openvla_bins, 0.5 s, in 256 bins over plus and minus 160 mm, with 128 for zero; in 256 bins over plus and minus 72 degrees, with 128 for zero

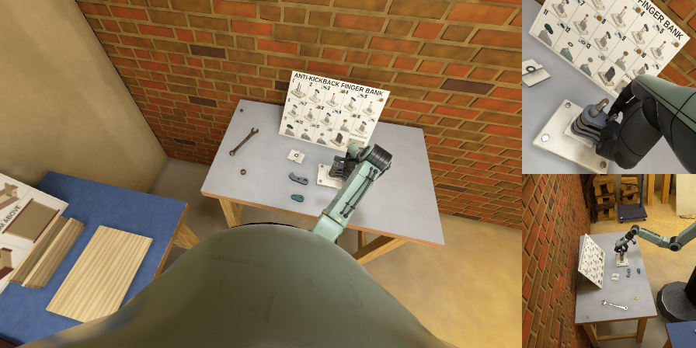R 352 -27 930, -3 53 85, 30 -80 52, 8, tips 23 36 129, 24 72 131, 8 55 76, -14 52 67. Base. Camera 1709, 0 -53 -85

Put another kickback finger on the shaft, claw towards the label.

128 127 127 128 128 128 22 127 116 133 125 141 135 128 128 128 128 128 128 128 128 128
